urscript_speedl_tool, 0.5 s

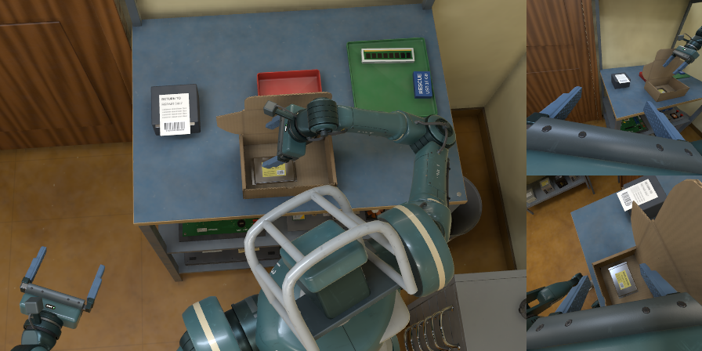R 28 1408 570, -50 86 4, 9 0 100, 88. L -374 1301 270, 21 27 94, 95 19 -27, 110. Base. Camera 2466, 1 94 33, 100 -1 0

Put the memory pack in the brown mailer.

speedl(in_tool([0.046, 0.047, -0.217, -0.16, 0.07, 0.25]), a=5) # right
rq_move(64) # right
speedl(in_tool([0.000, 0.000, 0.000, 0.00, 0.00, 0.00]), a=5) # left
rq_move(0) # left
set_base([0.000, 0.000, 0.000])
